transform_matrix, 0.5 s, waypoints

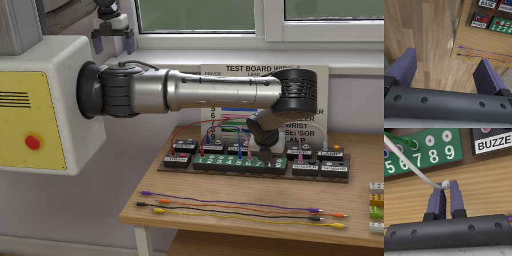R 422 -489 88, 41 -1 -91, -3 -100 -1, 11. L 506 -7 399, 0 0 -100, 0 -100 0, 94. Base. Camera -1072 -758 974, 85 28 -45, 27 -96 -9
right matrix: 0.913 -0.034 0.407 0.422 -0.034 -0.999 -0.009 -0.489 0.407 -0.005 -0.914 0.088; gripper: 0.011
left matrix: 1.000 0.001 -0.001 0.506 0.001 -1.000 0.000 -0.007 -0.001 0.000 -1.000 0.399; gripper: 0.094
base: 0.000 0.000 0.000

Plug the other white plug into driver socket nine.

right matrix: 0.881 0.010 0.472 0.491 0.007 -1.000 0.009 -0.501 0.472 -0.005 -0.881 0.071; gripper: 0.000
left matrix: 1.000 0.001 0.000 0.506 0.001 -1.000 0.001 -0.007 0.000 -0.001 -1.000 0.399
